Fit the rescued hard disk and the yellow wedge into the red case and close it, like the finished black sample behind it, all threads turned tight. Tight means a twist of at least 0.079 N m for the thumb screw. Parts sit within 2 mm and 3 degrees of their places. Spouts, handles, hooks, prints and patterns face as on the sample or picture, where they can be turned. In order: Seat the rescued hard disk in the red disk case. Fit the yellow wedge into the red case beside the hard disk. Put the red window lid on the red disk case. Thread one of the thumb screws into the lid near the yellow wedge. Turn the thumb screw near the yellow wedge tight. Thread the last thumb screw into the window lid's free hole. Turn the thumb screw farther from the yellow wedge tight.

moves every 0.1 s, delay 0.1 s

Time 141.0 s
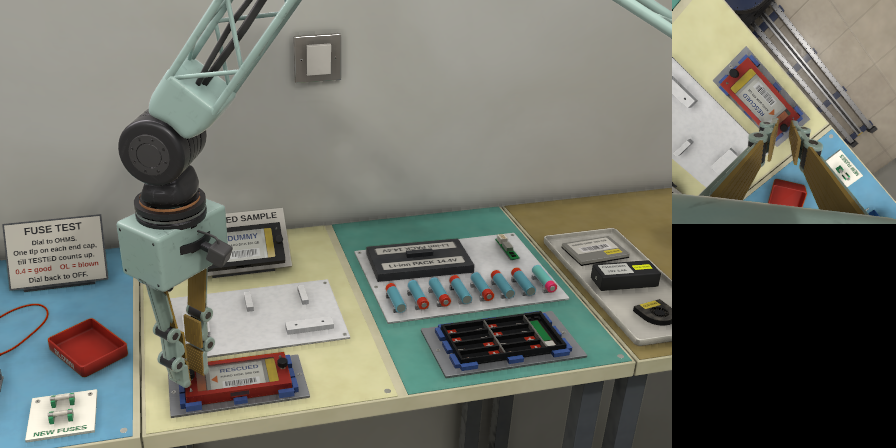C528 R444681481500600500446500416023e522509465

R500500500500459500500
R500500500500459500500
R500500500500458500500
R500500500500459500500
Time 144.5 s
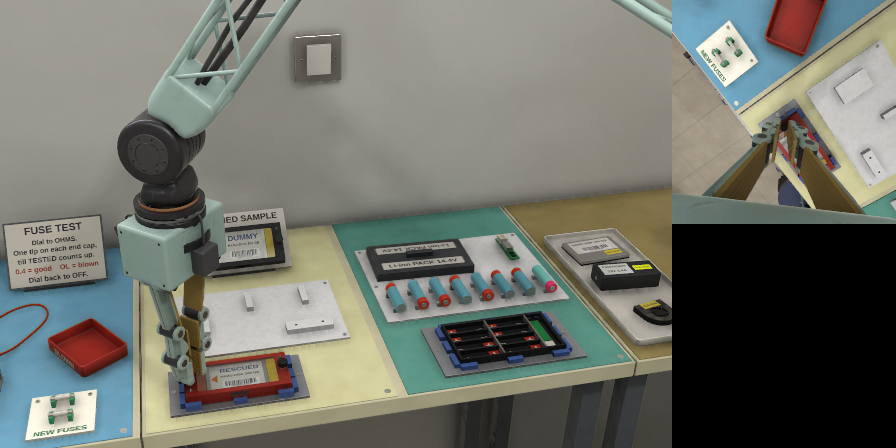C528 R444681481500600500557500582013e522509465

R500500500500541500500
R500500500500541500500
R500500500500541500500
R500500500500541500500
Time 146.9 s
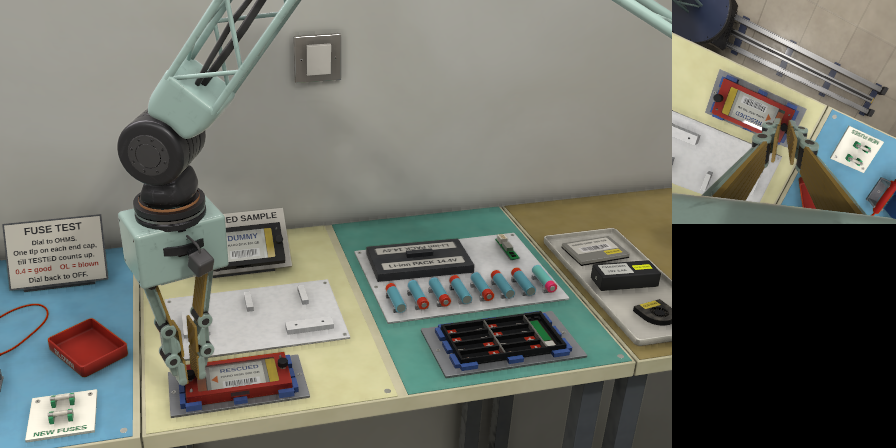C528 R444681481500600500410500457013e522509465

R500500500499541500500
R500500500500541500500
R500500500500541500500
R500500500500541501500
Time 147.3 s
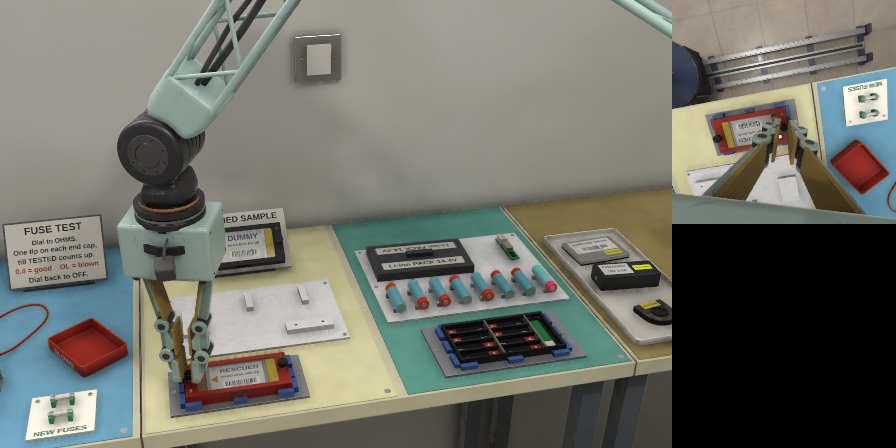C528 R444682481500600500401500517013e522509465

R500500500500541501500
R500500500500541500500
R500500500500541500500
R500500500500542501500
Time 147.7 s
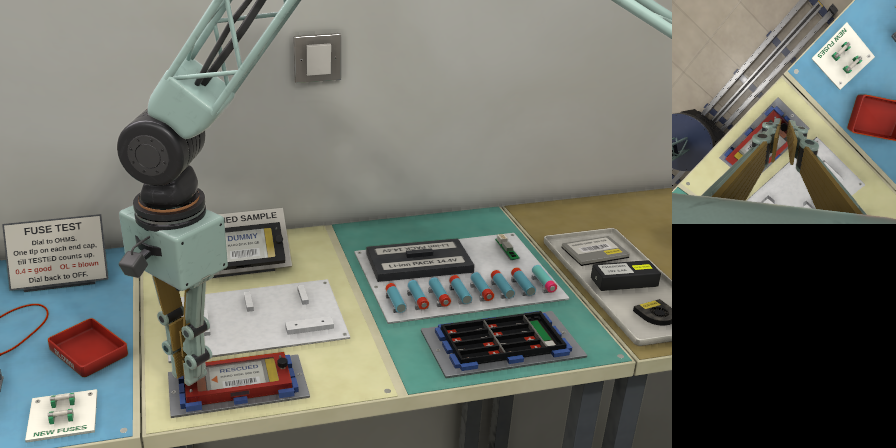C528 R444682481500600500429500570013e522509465

R500500500500541501500
R500500500500541500500
R500500500500538500510
R500500500500524500508
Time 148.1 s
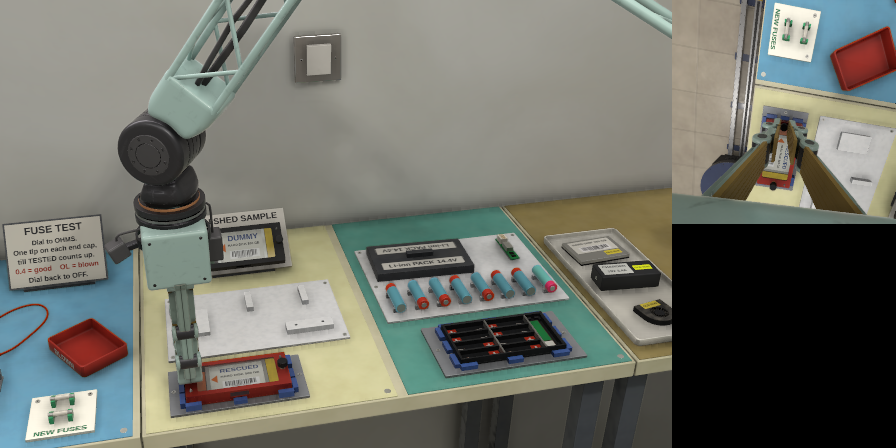C528 R444682481500600500489500599013e522509465

R500500500500509500500
hold
hold
hold
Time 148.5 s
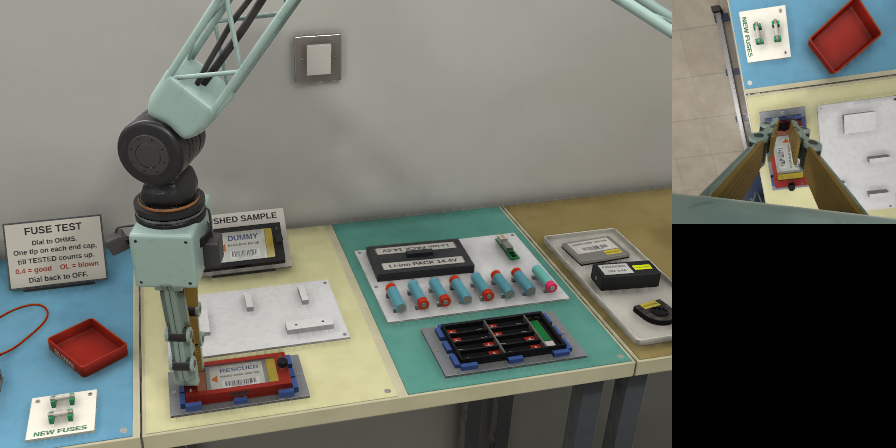C528 R444682481500600500504500600022e522509465

hold
hold
R500500500500483500500
R500500500500466500500
R500500500500459500500
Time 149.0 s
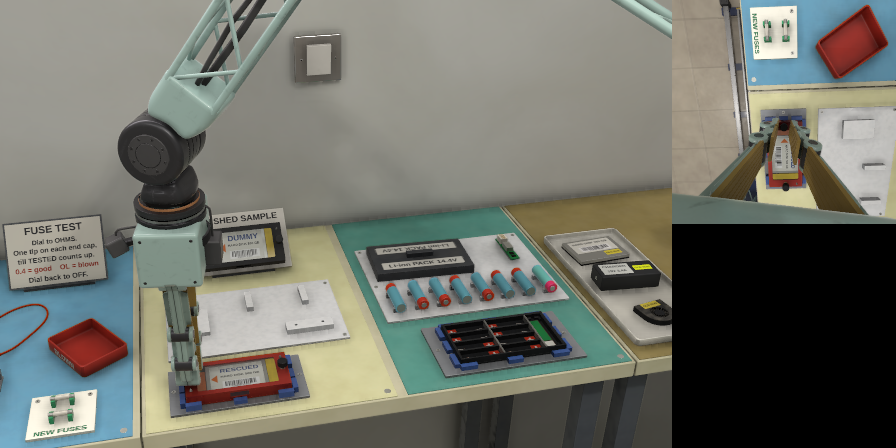C528 R444682481500600500488500599022e522509465

R500500500500459500500
R500500500500459500500
R500500500500459500500
R500500500500459500500
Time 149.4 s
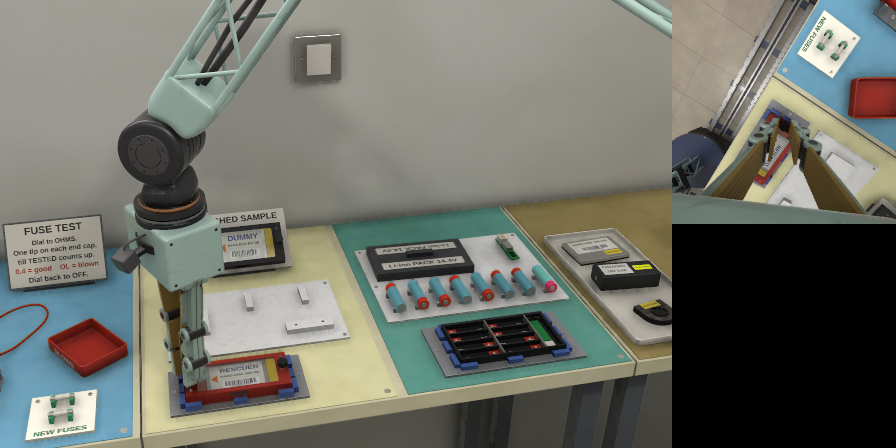C528 R444682481500600500428500569022e522509465

R500500500500458500500
R500500500500459500500
R500500500500459500500
R500500500500459500500
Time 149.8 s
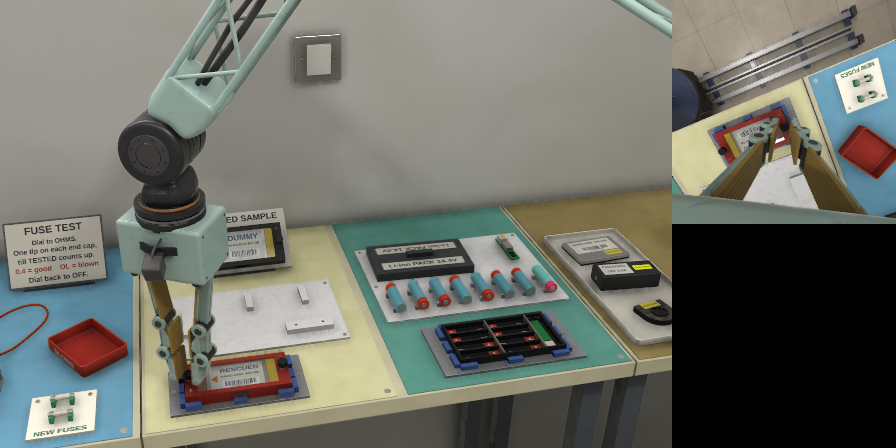C528 R444682481500600500403500522022e522509465

R500500500500459500500
R500500500500459500500
R500500500500459500500
R500500500500459500500
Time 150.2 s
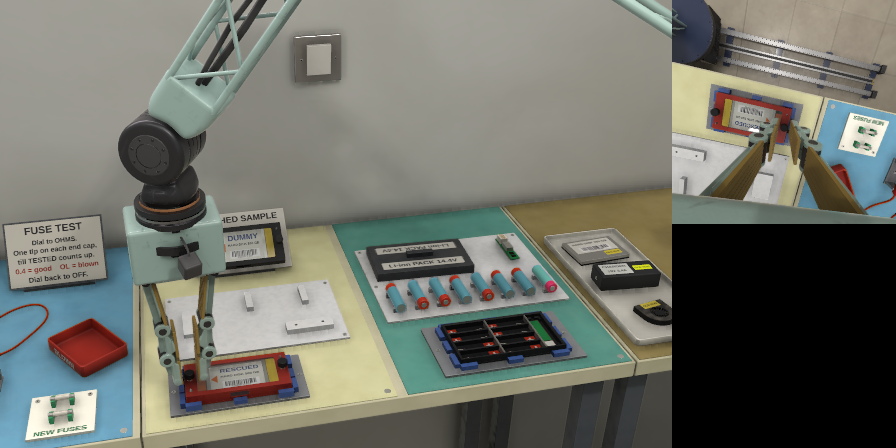C528 R444682481500600500407500462022e522509465

R500500500500459500500
R500500500500459500500
R500500500500459500500
R500500500500459500500
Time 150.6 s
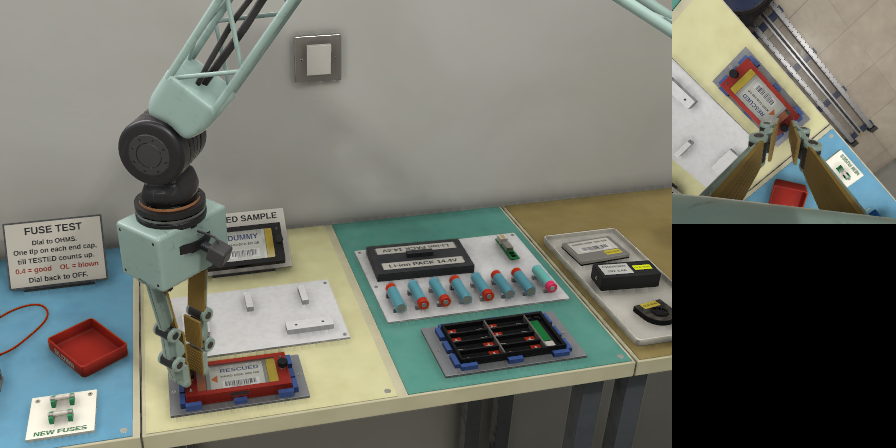C528 R444681481500600500452500412022e522509465

R500500500500459500500
R500500500500459500500
R500500500500459500500
R500500500500459500500
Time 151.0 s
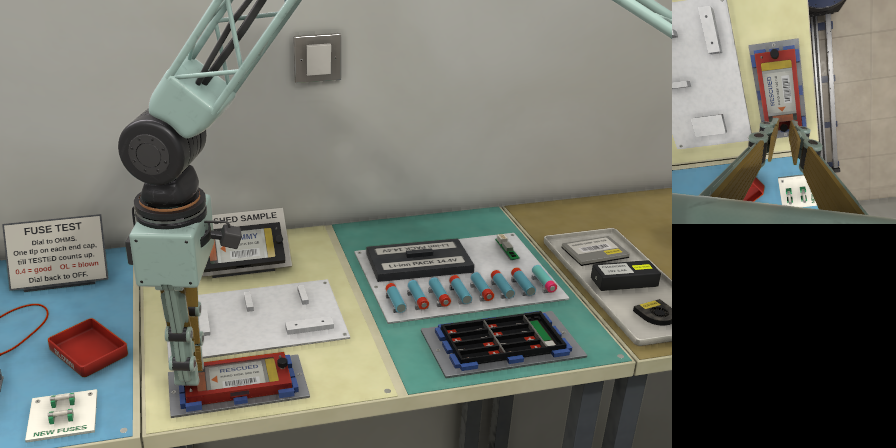C528 R444681481500600500504500400022e522509465

R500500500500459500500
R500500500500459500500
R500500500500459500500
R500500500500459501500
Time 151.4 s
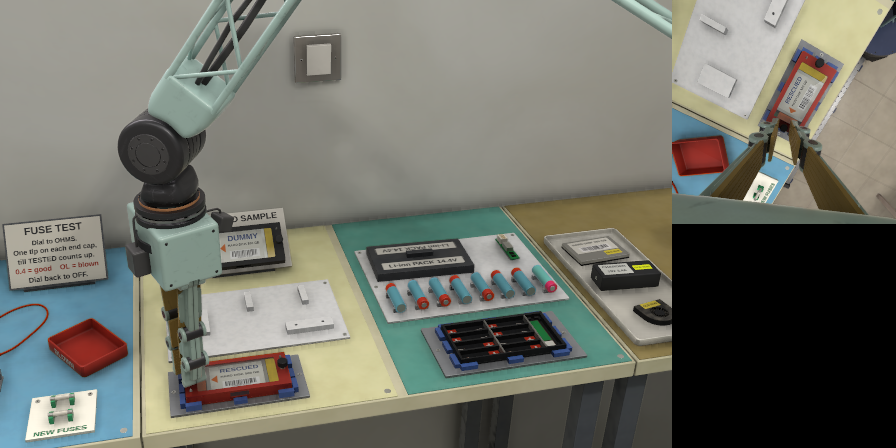C528 R444681481500600500560500420022e522509465

R500500500500459501500
R500500500500459500500
R500500500500459500500
R500500500500459500500
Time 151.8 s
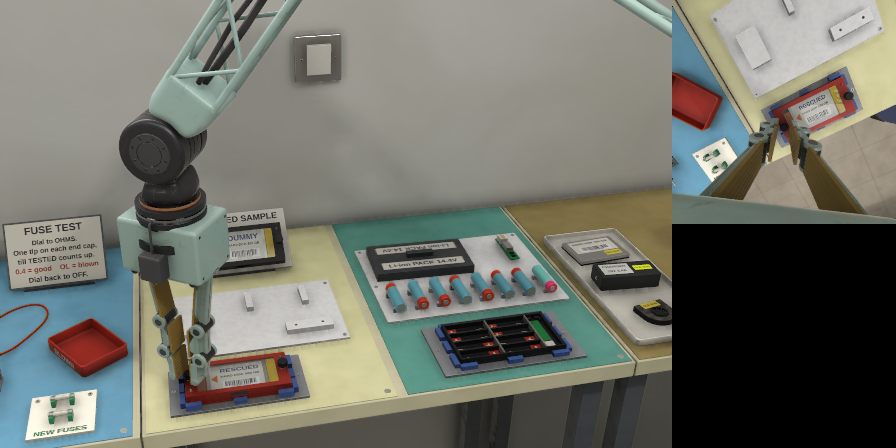C528 R444681481500600499595500469022e522509465

R500500500501459500500
R500500500501459500500
R500500499500459500500
R500500500500459500500
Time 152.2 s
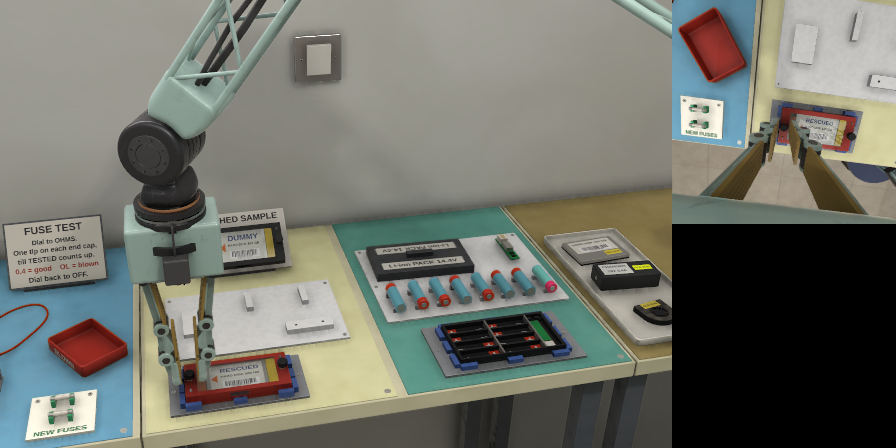C528 R444681481500600500596500529022e522509465

R500500500500459500500
R500500500500459500500
R500500500500459500500
R500500500500461500500
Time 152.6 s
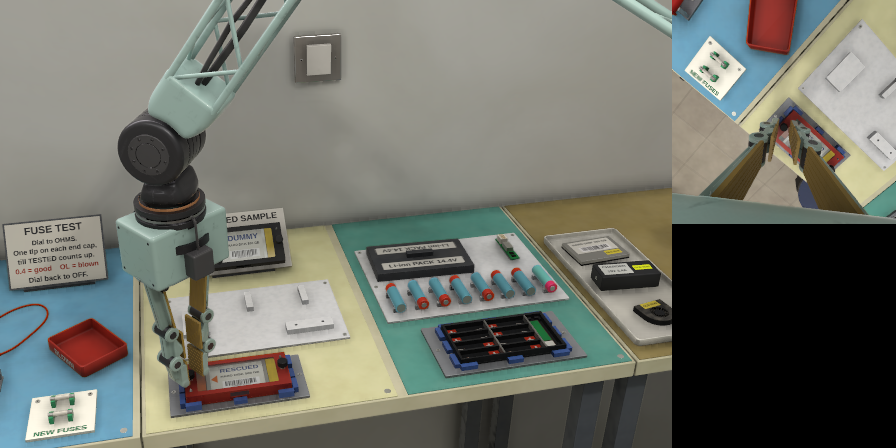C528 R444681481500600500562500579022e522509465

R500500500500476500500
R500500500500491500500
hold
R500500500500500500488
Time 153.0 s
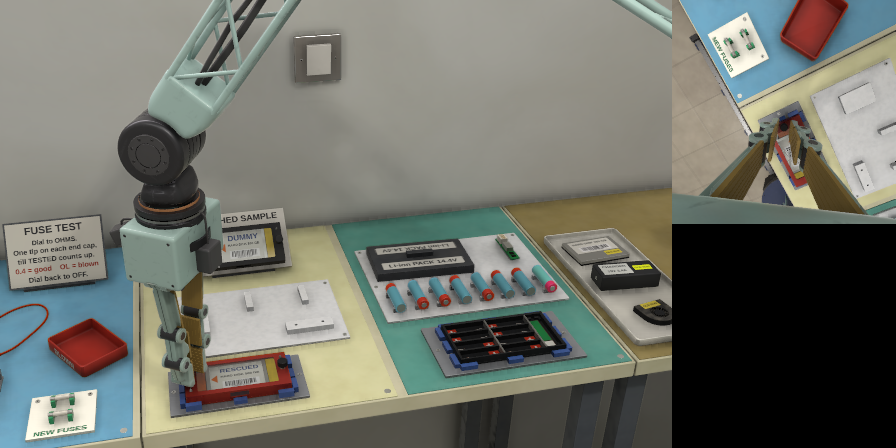C528 R444682481500600500535500593022e522509465

hold
hold
hold
hold
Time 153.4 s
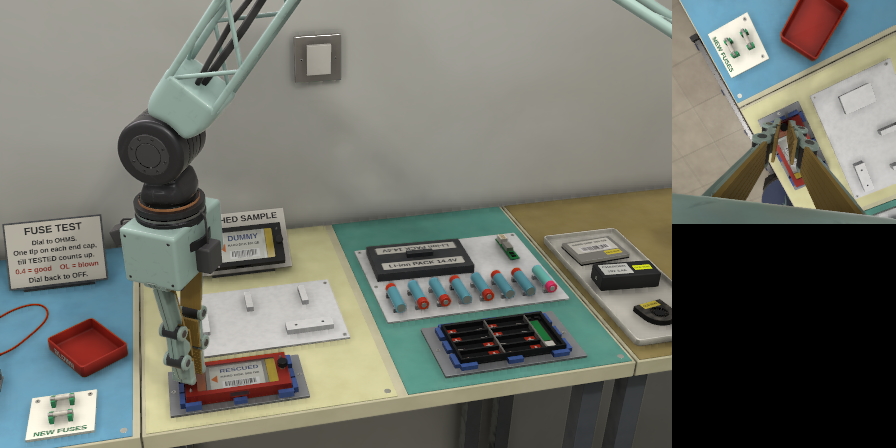C528 R444681481500600500536500593013e522509465

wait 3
R500500500500517500500
R500500500500534500500
R500500500500541500500
R500500500500542500500
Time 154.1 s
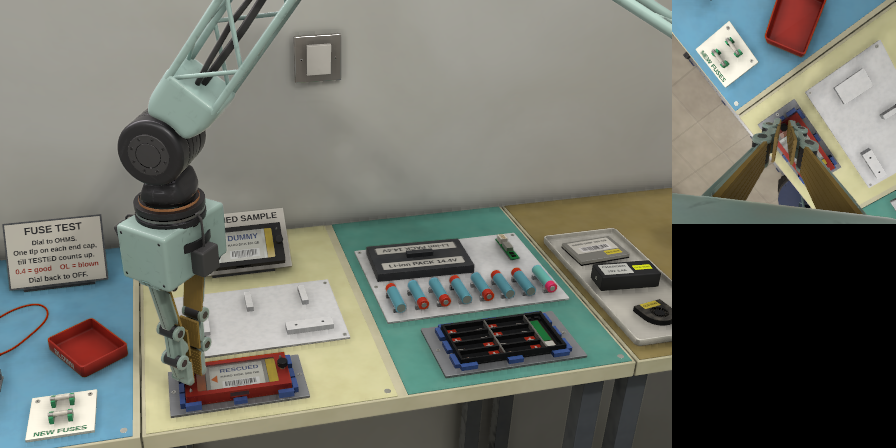C528 R444681481500600500557500582013e522509465

R500500500500542500500
R500500500500541500500
R500500500500541500500
R500500500500541500500
